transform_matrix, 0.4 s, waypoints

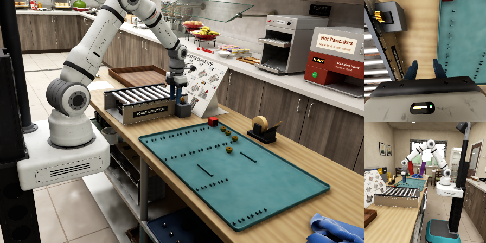R 575 157 144, 0 1 -100, 7 -100 -1, 40. Base. Camera -152 -1054 635, 50 77 -39, 85 -52 6
matrix: 0.997 0.072 0.001 0.575 0.072 -0.997 0.006 0.157 0.002 -0.006 -1.000 0.144; gripper: 0.040
base: 0.000 0.000 0.000

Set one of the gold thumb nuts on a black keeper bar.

matrix: 0.999 0.050 0.005 0.609 0.050 -0.999 -0.002 0.008 0.005 0.003 -1.000 0.113
